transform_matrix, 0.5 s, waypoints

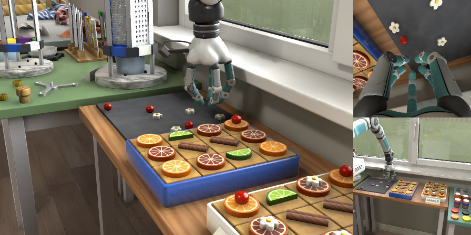R 686 -65 76, 5 1 -100, 98 20 5, 30, tips 0 -23 146, 22 -7 146, 13 18 146, -13 19 146, -22 -7 146. Base. Camera 212 -940 400, 38 85 -35, 91 -41 -1
matrix: -0.198 0.979 0.051 0.686 0.980 0.198 0.009 -0.065 -0.001 0.051 -0.999 0.076; gripper: 0.030; thumb: 0.000 -0.023 0.146; index: 0.022 -0.007 0.146; middle: 0.013 0.018 0.146; ring: -0.013 0.019 0.146; little: -0.022 -0.007 0.146
base: 0.000 0.000 0.000

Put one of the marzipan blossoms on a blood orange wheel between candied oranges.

matrix: -0.198 0.980 0.004 0.684 0.980 0.198 0.000 0.031 0.000 0.004 -1.000 0.053; gripper: 0.029; thumb: 0.000 -0.022 0.146; index: 0.021 -0.007 0.146; middle: 0.014 0.018 0.146; ring: -0.014 0.019 0.146
